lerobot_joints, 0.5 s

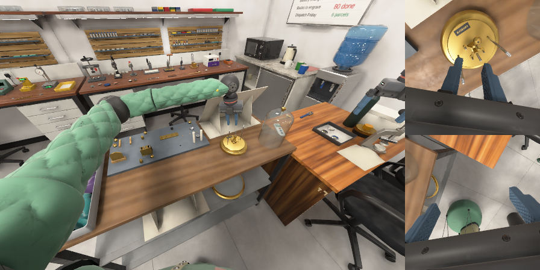R joints 96 85 -79 108 -85 105 -132, 617 -624 322, 1 0 -100, -40 -91 0, 110. L joints 82 20 -81 96 -92 86 -120, 754 -121 163, -4 -19 -98, -26 -95 20, 31. Torso joints 686. Base. Head 4 41. Camera 147 -2 603, 75 5 -66, 7 -100 -1
{"right_j1.pos": 95.5, "right_j2.pos": 85.2, "right_j3.pos": -78.9, "right_j4.pos": 108.3, "right_j5.pos": -84.8, "right_j6.pos": 105.0, "right_j7.pos": -132.4, "right_grip.pos": 100, "left_j1.pos": 82.2, "left_j2.pos": 20.2, "left_j3.pos": -81.3, "left_j4.pos": 95.8, "left_j5.pos": -91.7, "left_j6.pos": 86.1, "left_j7.pos": -120.5, "left_grip.pos": 28, "t1.pos": 685.8, "forward.pos": 0.0, "left.pos": 0.0, "turn_left.pos": 0.0, "pan.pos": 3.9, "tilt.pos": 41.0}

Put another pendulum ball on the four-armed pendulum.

{"right_j1.pos": 95.5, "right_j2.pos": 85.2, "right_j3.pos": -78.9, "right_j4.pos": 108.1, "right_j5.pos": -84.8, "right_j6.pos": 104.9, "right_j7.pos": -132.5, "right_grip.pos": 100, "left_j1.pos": 83.4, "left_j2.pos": 30.9, "left_j3.pos": -83.2, "left_j4.pos": 107.7, "left_j5.pos": -93.0, "left_j6.pos": 90.8, "left_j7.pos": -115.2, "left_grip.pos": 33, "t1.pos": 685.7, "forward.pos": 0.0, "left.pos": 0.0, "turn_left.pos": 0.0, "pan.pos": 3.9, "tilt.pos": 41.0}
